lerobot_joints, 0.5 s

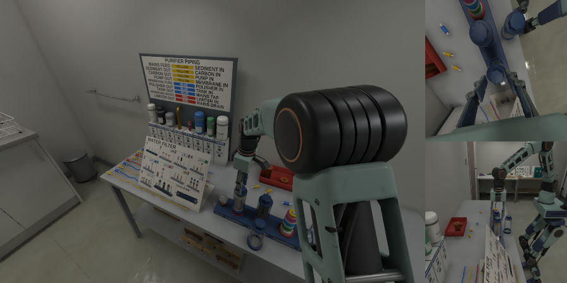R joints -40 30 -12 94 7 56 121, 475 269 208, 0 0 -100, -100 8 0, 51. Torso joints 384. Base. Camera 0 174 741, 75 37 -55, 44 -90 0
{"j1.pos": -39.8, "j2.pos": 30.3, "j3.pos": -11.6, "j4.pos": 93.9, "j5.pos": 7.0, "j6.pos": 56.4, "j7.pos": 120.5, "grip.pos": 37, "t1.pos": 384.4, "forward.pos": 0.0, "left.pos": 0.0, "turn_left.pos": 0.0}

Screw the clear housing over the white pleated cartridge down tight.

{"j1.pos": -29.6, "j2.pos": 29.9, "j3.pos": 2.1, "j4.pos": 93.9, "j5.pos": -1.2, "j6.pos": 56.1, "j7.pos": 63.7, "grip.pos": 37, "t1.pos": 384.4, "forward.pos": 0.0, "left.pos": 0.0, "turn_left.pos": 0.0}
